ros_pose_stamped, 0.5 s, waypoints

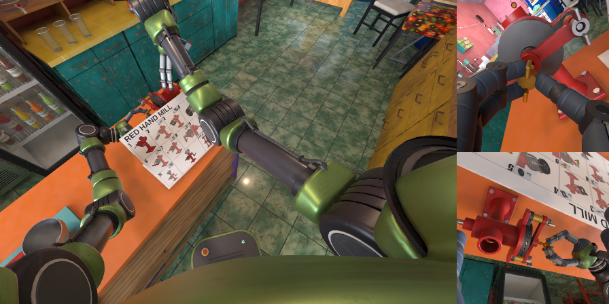R 722 50 349, -9 8 -99, -93 34 11, 126, tips 0 -75 146, 12 74 147, -12 74 147. L 727 223 166, 67 -74 0, -52 -48 -71, 6, tips 0 10 144, 12 -13 146, -12 -13 146. Base. Camera 101 -13 782, 49 -12 -87, -23 -97 0
right_pose: {position: {x: 0.7225, y: 0.0504, z: 0.3487}, orientation: {x: 0.570, y: -0.819, z: -0.060, w: 0.014}}
right_gripper: {position: 0.1261}
right_thumb: {thumb_x: 0.0000, thumb_y: -0.0749, thumb_z: 0.1456}
right_index: {index_x: 0.0115, index_y: 0.0736, index_z: 0.1467}
right_middle: {middle_x: -0.0115, middle_y: 0.0736, middle_z: 0.1467}
left_pose: {position: {x: 0.7265, y: 0.2232, z: 0.1657}, orientation: {x: 0.487, y: -0.511, z: 0.708, w: 0.018}}
left_gripper: {position: 0.0057}
left_thumb: {thumb_x: 0.0000, thumb_y: 0.0098, thumb_z: 0.1442}
left_index: {index_x: 0.0115, index_y: -0.0129, index_z: 0.1459}
left_middle: {middle_x: -0.0115, middle_y: -0.0131, middle_z: 0.1461}
base: {forward: 0.0000, left: 0.0000, turn_left: 0.000}

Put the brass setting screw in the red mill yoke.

right_pose: {position: {x: 0.7220, y: 0.0505, z: 0.3490}, orientation: {x: 0.570, y: -0.819, z: -0.060, w: 0.013}}
left_pose: {position: {x: 0.7277, y: 0.2169, z: 0.1668}, orientation: {x: 0.495, y: -0.479, z: 0.725, w: -0.010}}
left_gripper: {position: 0.0000}
left_thumb: {thumb_x: 0.0000, thumb_y: -0.0102, thumb_z: 0.1342}
left_index: {index_x: 0.0115, index_y: 0.0065, index_z: 0.1369}
left_middle: {middle_x: -0.0115, middle_y: 0.0069, middle_z: 0.1361}
